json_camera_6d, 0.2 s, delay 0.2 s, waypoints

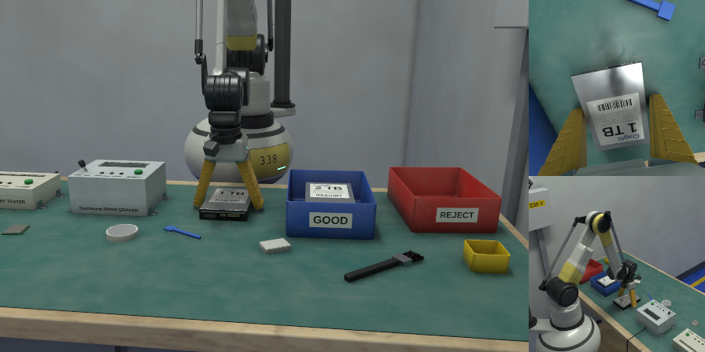R -80 70 1088, 1 93 38, -99 -3 11, 111. Camera 1249, 0 -96 -29
{"arm": {"position": [-0.080, 0.070, 1.088], "rotation": [-0.114, 0.375, -0.920, -0.993, -0.034, 0.109], "gripper": 0.111}}

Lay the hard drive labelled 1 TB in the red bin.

{"arm": {"position": [-0.080, 0.070, 1.088], "rotation": [-0.108, 0.366, -0.924, -0.994, -0.036, 0.101], "gripper": 0.090}}
